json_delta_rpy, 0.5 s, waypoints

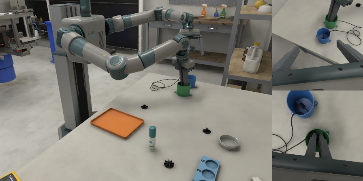R 773 -124 50, 13 18 -97, 81 -59 0, 10. L 756 106 172, 31 -59 -75, -89 -46 0, 128. Base. Camera 950 -1227 544, -36 83 -44, 92 40 0

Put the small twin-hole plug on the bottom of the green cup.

{"right": {"position": {"x": 0.3, "y": 0.4, "z": -20.8}, "grip": 0.19}, "left": {"position": {"x": -0.1, "y": 0.1, "z": 0.1}}}
